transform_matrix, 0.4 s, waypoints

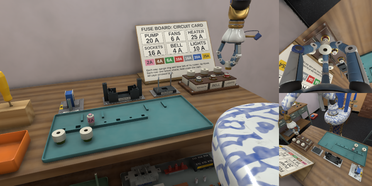R 592 -208 123, 0 1 -100, -43 90 1, 31, tips 0 -24 146, 20 11 146, -20 12 146. Base. Camera -110 384 371, 88 -21 -43, -24 -97 -4
matrix: -0.903 -0.430 -0.005 0.592 -0.430 0.903 0.011 -0.208 -0.001 0.012 -1.000 0.123; gripper: 0.031; thumb: 0.000 -0.024 0.146; index: 0.020 0.011 0.146; middle: -0.020 0.012 0.146
base: 0.000 0.000 0.000

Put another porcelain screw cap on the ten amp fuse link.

matrix: -0.896 -0.443 0.000 0.592 -0.443 0.896 0.008 -0.208 -0.004 0.007 -1.000 0.118; gripper: 0.016; thumb: 0.000 -0.011 0.141; index: 0.005 0.002 0.139; middle: -0.005 0.001 0.138
